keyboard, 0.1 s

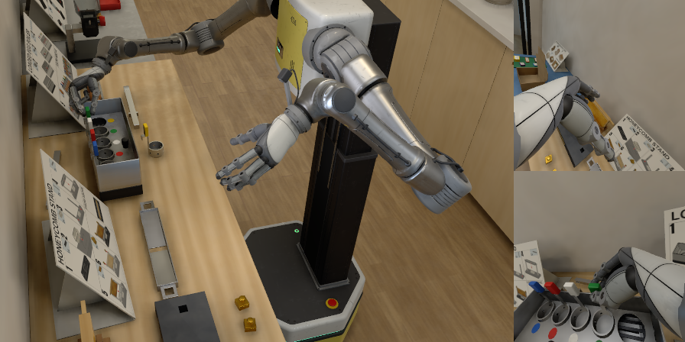R -473 1084 1525, 21 64 -74, -96 0 -27, 9, tips 16 34 135, 26 59 136, 7 60 136, -11 46 60. L -13 772 946, -82 56 13, 12 -5 99, 104, tips 9 10 133, 25 -112 135, 6 -113 135, -11 -113 131. Base. Camera 1267, 4 65 76, 100 -6 0

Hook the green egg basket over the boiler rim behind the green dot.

R> z2 thumb 0 -2 0 middle 0 1 0
